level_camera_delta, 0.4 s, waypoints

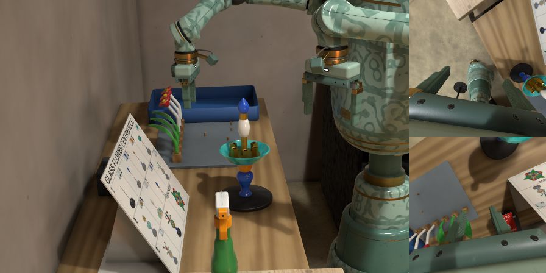R -70 603 1804, 2 100 -1, -23 -1 -97, 49. L 257 486 1330, 1 100 0, -71 0 70, 110. Base. Camera 847, -2 37 93, 100 4 0

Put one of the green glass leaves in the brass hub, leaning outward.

R414555597501474500500 L500500500 B500500500
